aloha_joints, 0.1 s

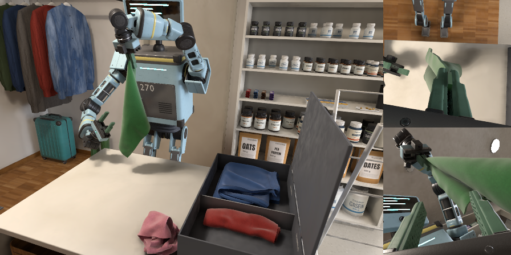R joints 45 31 -67 76 20 79 -67, 427 -94 1050, 4 64 76, 36 70 -61, 59. L joints 141 4 -115 57 -30 115 -139, 417 54 1326, -38 6 -92, 17 99 0, 3. Torso joints 507. Base. Camera 1455 673 1467, -89 -28 -35, -31 95 4
[2.466, 0.067, -2.008, 0.996, -0.524, 2.001, -2.427, 0.03, 0.786, 0.548, -1.163, 1.328, 0.352, 1.382, -1.162, 0.53, 0.507, 0.000, 0.000, 0.000]

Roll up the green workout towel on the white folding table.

[2.464, 0.079, -2.014, 0.991, -0.501, 1.979, -2.355, 0.01, 0.770, 0.525, -1.132, 1.315, 0.342, 1.377, -1.244, 0.53, 0.507, 0.000, 0.000, 0.000]
